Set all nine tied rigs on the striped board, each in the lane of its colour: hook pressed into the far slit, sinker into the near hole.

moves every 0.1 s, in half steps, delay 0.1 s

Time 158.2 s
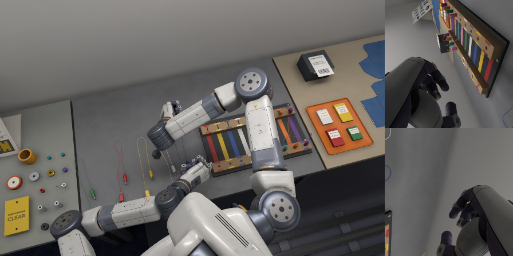C564 R492746384570554546436520574012t517528606i518566607m507543574r490540566l478539559e547677367 L502746336484554582402501480009t517470607i517435608m506457574r490460566l478460559e410738278

hold
hold
hold
hold
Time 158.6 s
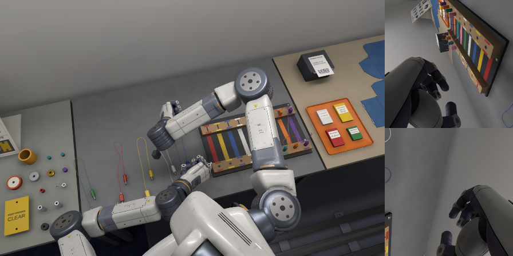C564 R494746385570555546436519574012t517528606i518566607m507543574r490540566l478539559e545677367 L504746336483554582402501480009t517470607i517435608m506457574r490460566l478460559e409738277

hold
hold
hold
hold
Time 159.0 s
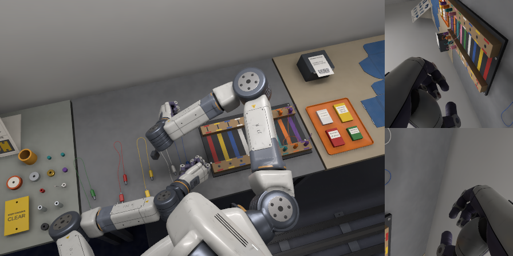C564 R493746385570555546436519574012t517528606i518566607m507543574r490540566l478539559e545677367 L503746336483554582402501480009t517470607i517435608m506457574r490460566l478460559e409738277

hold
hold
R494500497498498500500 L488500498498500498500
R485500494494496503500 L473502495494498499500
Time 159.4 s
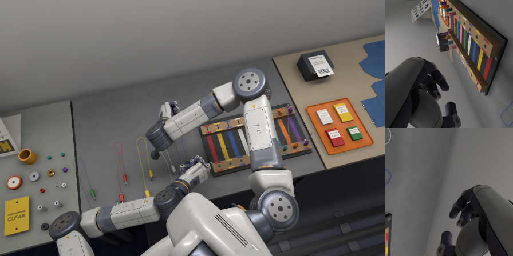C564 R492746385570555546436519574012t517528606i518566607m507543574r490540566l478539559e545677367 L502746336483554582402501480009t517470607i517435608m506457574r490460566l478460559e409738277

R470498490488492504500 L448502491490498497500
R458498485483488506500 L425504486485498496500
R447498481479484507500 L403504483479496493500
R439498478475482509500 L392506480477496493500
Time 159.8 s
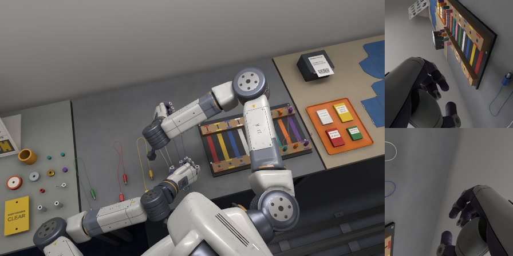C564 R486746382565561545431524568012t517528606i518566607m507543574r490540566l478539559e544677367 L491747334484561577402501478009t517470607i517435608m506457574r490460566l478460559e400735272

R434496474473480510500e486494498 L386506481475496491500
R432496475473480510500 L386506481475496491500
R432496475475482509500 L388506480475494493500
R430498475475482509500 L390506480475494493500
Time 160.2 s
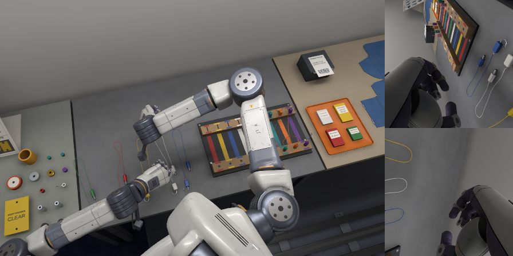C564 R472746377555572541421530553012t517528606i518566607m507543574r490540566l478539559e541676366 L469749329486574565403503475009t517470607i517435608m506457574r490460566l478460559e382722256

R428498475473480510500 L393506482473496494500
R428498475473480510500 L395506482475496491500
R428498471473482510500e473506495 L397508481475494491500
R429500467473482510500 L399508481475494491500
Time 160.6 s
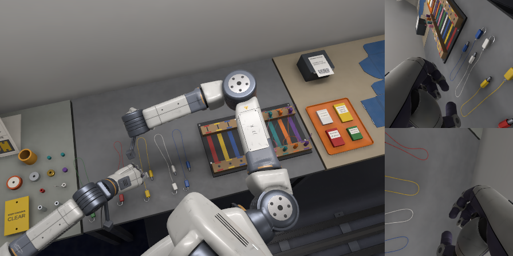C564 R458746372546582534413534536012t517528606i518566607m507543574r490540566l478539559e536678366 L447750325488585551404503471009t517470607i517435608m506457574r490460566l478460559e372708240

R434502460475482511500 L403510483473496492500
R441510451475482511500 L405512484473496492500
R448516442473480510500 L409512486475496493500
R453518434473480510500 L413512485475496493500e497482478
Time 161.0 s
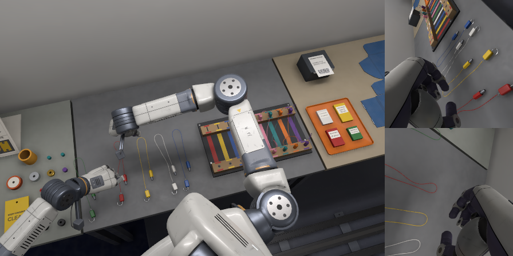C564 R444747363536590524407532519012t517528606i518566607m507543574r490540566l478539559e530682365 L427753321491593535406503467009t517470607i517435608m506457574r490460566l478460559e369700228

R456520427473480510500 L415510485475496493500
R458520425475482509500 L420510486475496491500
R457522423473482510500e472532490 L422510488475496491500
R455522421473482510500 L426510490475496493500
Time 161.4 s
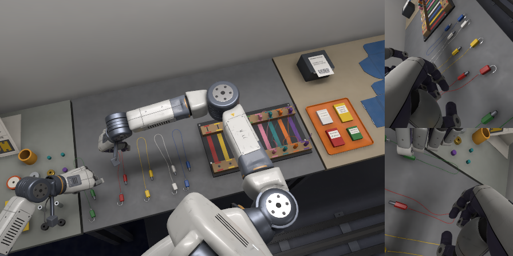C564 R435751348528595511404528500012t517528606i518566607m507543574r490540566l478539559e525688363 L411755317496598518407503464009t517470607i517435608m506457574r490460566l478460559e369698225

R453522421473482510500 L430510491475496493500
R453524419475482509500 L434512491473494494500
R455526419475482509500 L436510490475494493500
R453524417473480510500 L438510492475496493500
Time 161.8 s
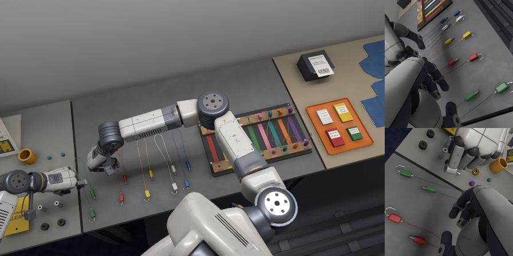C564 R425756331522598496404521483012t517528606i518566607m507543574r490540566l478539559e518696360 L397757315501600501408501461009t517470607i517435608m506457574r490460566l478460559e369698227

R453526419473480510500e460548469 L440508492475496493500
R453528421473482510500e459548465 L447508493475496493500
R458536429475482509500 L449508493475496493500
R463542436477484509500 L453508494477496495500
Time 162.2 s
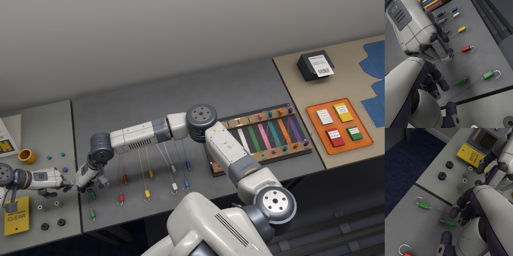C564 R416761314517597481406510467012t517528606i518566607m507543574r490540566l478539559e510706354 L385759312507598484409499458009t517470607i517435608m506457574r490460566l478460559e369699233

R471546451481486509500 L457506496481496496500
R479546464485490506500 L463506495485498496500
R487536480490494503500 L473504495
R492524489 L483502496496500499500
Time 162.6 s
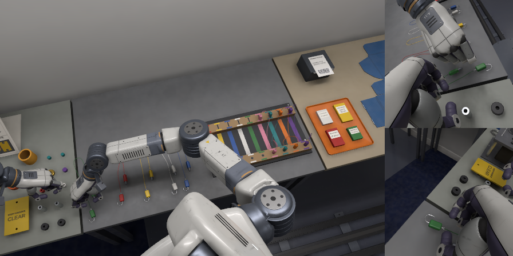C564 R410770304515594470409501458012t517528606i518566607m507543574r490540566l478539559e505717346 L377760311511595472410497457009t517470607i517435608m506457574r490460566l478460559e370700240

R497512492
L498500500
hold
R500500502
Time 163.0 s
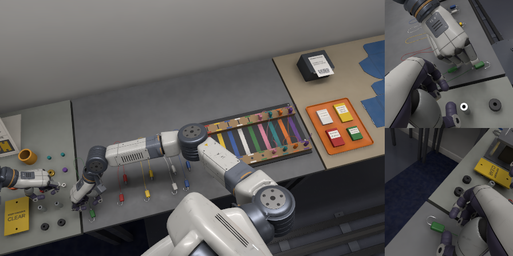C564 R410773303515594470409500458012t517528606i518566607m507543574r490540566l478539559e503719344 L376760310511595471410497457009t517470607i517435608m506457574r490460566l478460559e370700241

hold
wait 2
R502500502
hold
hold
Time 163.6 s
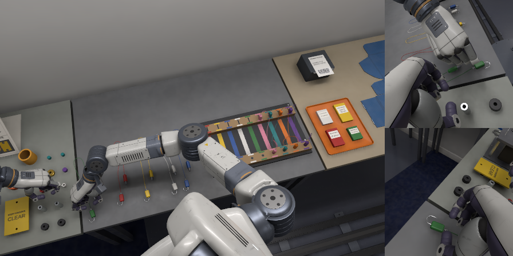C564 R410773304515594470409501458012t517528606i518566607m507543574r490540566l478539559e504719344 L376760310511595471410497457009t517470607i517435608m506457574r490460566l478460559e370700241

R500500500498498500500
hold
R500500498500500500500
R499504496
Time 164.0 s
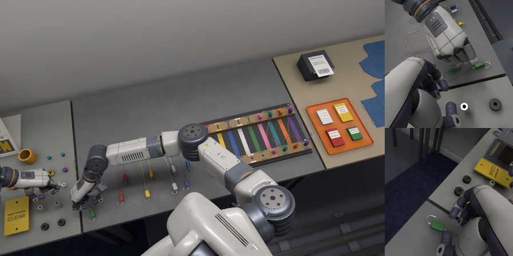C564 R410773304515594469410500457012t517528606i518566607m507543574r490540566l478539559e504719344 L376760310511595471410497457009t517470607i517435608m506457574r490460566l478460559e370700241

R497512494500500500500
R495524491500498500500
R492536487500496500500
R492546485500496500500
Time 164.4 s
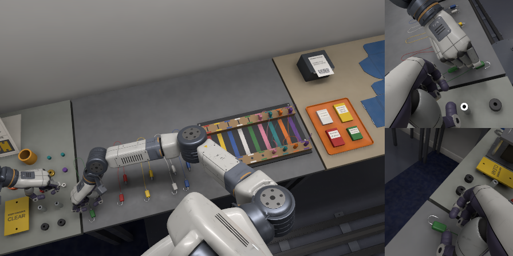C564 R409776302515594469410500457012t517528606i518566607m507543574r490540566l478539559e503721343 L376760310511595471410497457009t517470607i517435608m506457574r490460566l478460559e370700241

R492548485500496500500
R495542491e489514481
R497532494 Le498492502
R500522500
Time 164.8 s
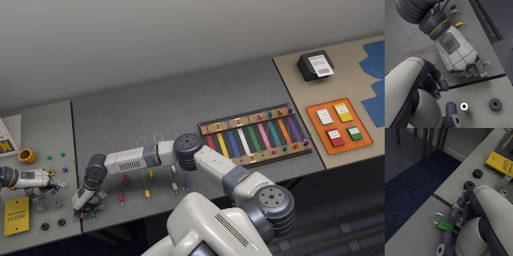C564 R408785300516594470411500455012t517528606i518566607m507543574r490540566l478539559e500725338 L376760310511595471410497457009t517470607i517435608m506457574r490460566l478460559e370700241

R500514500 L500500500
R500506500
R500502500
hold
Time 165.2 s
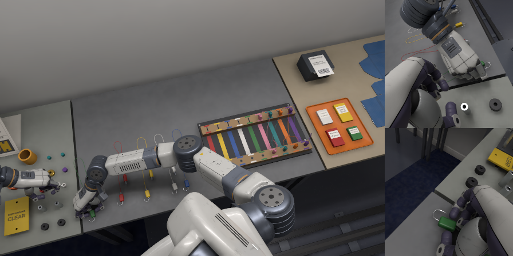C564 R408787300516594470411500455012t517528606i518566607m507543574r490540566l478539559e500726336 L376760310511595471410497457009t517470607i517435608m506457574r490460566l478460559e370699242

hold
Rt500505500i500495500
R500502500
Ri501495500
Ri501495500
Rt500497500i500499500
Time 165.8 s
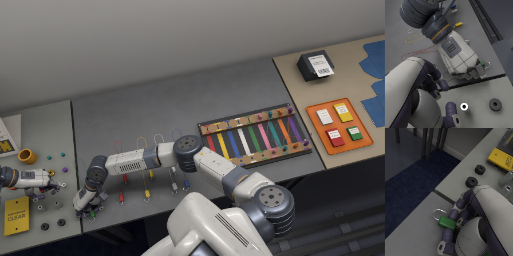C564 R408787300516594470411500455005t517532606i518562608m507543574r490540566l478539559e500726336 L376760310511595471410497457009t517470607i517435608m506457574r490460566l478460559e370699242

Rt501500499i500498499m500500499r500500499
Rt501503498i500497497m500500497r500500497l500500497
Rt501505498i501496498l501500497
Rm500500497r500500497
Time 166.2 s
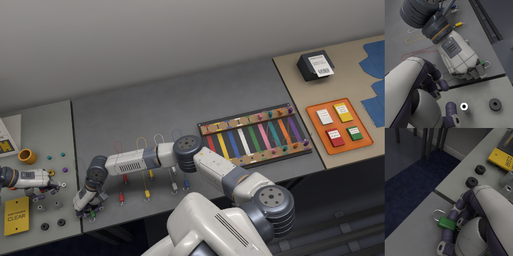C564 R408787300516594470411500455005t518532605i518560607m507543573r490540565l478539558e500726336 L376760310511595471410497457009t517470607i517435608m506457574r490460566l478460559e370699242

Rt500503499m500500497r500500497l501501498
Rt500501500i500498500m500500497r500500497l500500498
Rm500500497r500500497l500500498
Rm500500497r500501498l500501498
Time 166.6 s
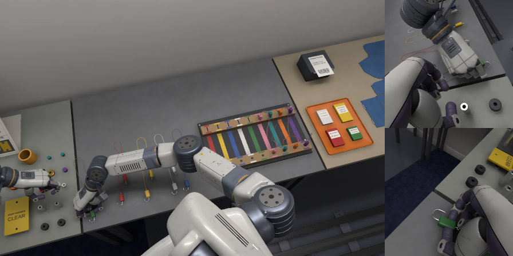C564 R408787300516594470411500455004t518533606i519560607m507543569r490540561l479540555e500726336 L376760310511595471410497457009t517470607i517435608m506457574r490460566l478460559e370699242

R500498500i500497499m500501498l500501499
R500490500
R500476502
R505456505
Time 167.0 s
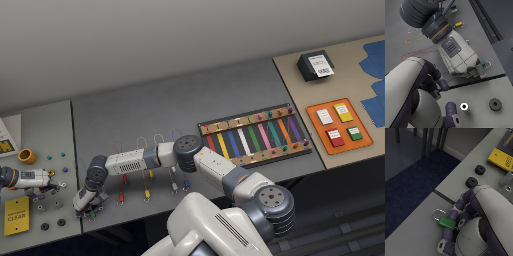C564 R408787300516594470411500455004t518533606i518560608m507544566r490541559l479541553e500726337 L376760310511595471410497457009t517470607i517435608m506457574r490460566l478460559e370699242

R510438511502504500500
R517428522506508497500 L504500501
R525426537509512495500t499501499i501496498e529444553 L508504503
R536434556513516494500r499501500e538438558 L515508506
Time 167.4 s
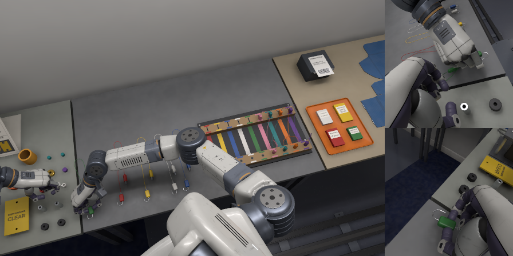C564 R410776302515595471410501457004t518533606i518560608m507544566r490541559l479541553e503720343 L376760310511595471410497457009t517470607i517435608m506457574r490460566l478460559e370699242

R544444571515520494500t500502499i501495498m500500499r499501499l500500499 L526510511
R547454581517524492500t500503499m500500498r500501498 L536514513500498500500
R550460586519524491500i501494497m500500498r500501498l500501498 L543516517
R550462588519524491500t500504498m500501498r500501498 L545518518
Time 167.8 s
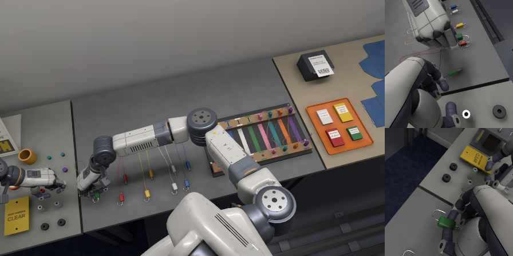C564 R418764315516596479405509470004t518533606i518560608m507544565r490542558l478541553e512709354 L381762312511595471410497456009t517470607i517435608m506457574r490460566l478460559e371700242

R550462586519522491500i501494497e551444536 L545520520
R550462586519522489500 L545522518500498500500
R550462588519524489500t500503499i501495498m500500499 L541522517
R550462588517524492500t500502499 L534524514
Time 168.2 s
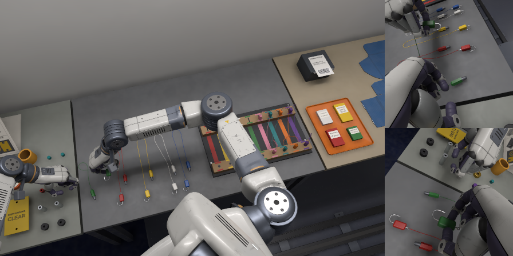C564 R428756334519598489402518488004t518533606i518560608m507545563r490543556l478542551e522698361 L390766316511595471410497456009t517470607i517435608m506457574r490460566l478460559e372703244

R550462588517524492500t500500499i501497499m500499500 L530528512
R547464583517522492500m500499502r500500501l501499501 L524528511500498500500
R542468573517518492500i500497498m500499503r500499502l501499502e532460510 L520526512
R532474558513514494500t500501500 L515520508
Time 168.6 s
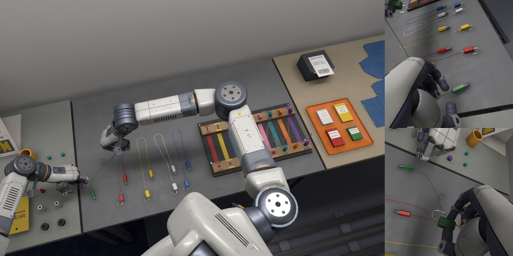C564 R438748351523597497403523507005t518533606i519560608m507544563r490543557l478541551e532690365 L396771319511595471411497455009t517470607i517435608m506457574r490460566l478460559e373706247

R522482542509510495500 L511514505
R513490522506506497500 L504508501
R505496509 L502504500
hold
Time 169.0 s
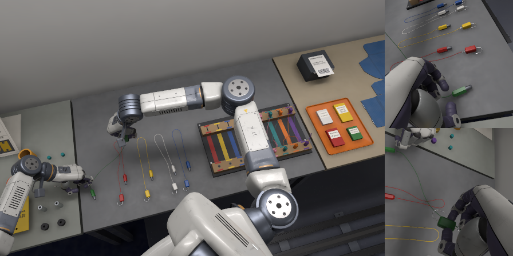C564 R443745361527596502405526516004t518532606i518560608m507544566r490542559l479541553e536685366 L398774320511595471411497454009t517470607i517435608m506457574r490460566l478460559e374707248

hold
hold
hold
hold
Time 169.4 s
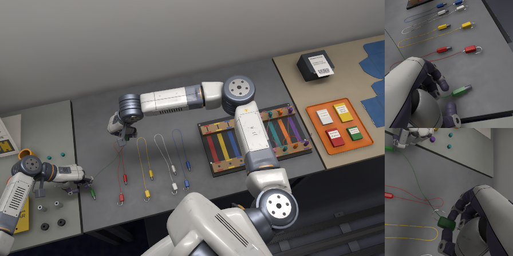C564 R444744361527596503405526517004t518533606i518560608m507544566r490542559l479541553e536685366 L399775320511595471411497454009t517470607i517435608m506457574r490460566l478460559e374707248

hold
hold
hold
hold
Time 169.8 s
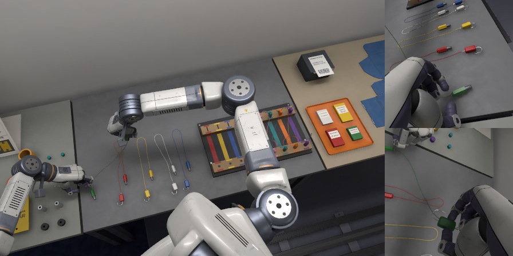C564 R444744361527596503405526517004t518533606i518560608m507544566r490542559l479541553e536685366 L399774320511595471411497454009t517470607i517435608m506457574r490460566l478460559e374707248

L506506499e500496500
L512514498e500498502
L520526499500498500500
L524534499
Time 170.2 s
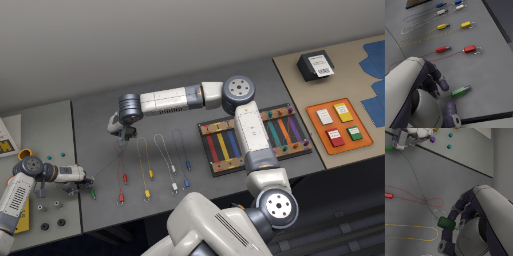C564 R444744361527596503405526517004t518533606i518560608m507544566r490542559l479541553e536685366 L399776319511595471411497454009t517470607i517435608m506457574r490460566l478460559e374707248

L526540497500498502500
L522540497
L512534498
L504526499
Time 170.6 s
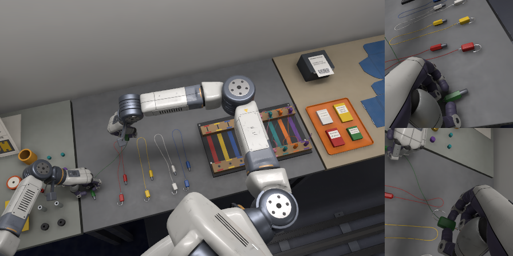C564 R444744361527596503405526517004t518533606i518560608m507544566r490542559l479541553e536685366 L404783319511595471412496453009t517470607i517435608m506457574r490460566l478460559e375710248

L500518500
L500510500
L500506500
hold
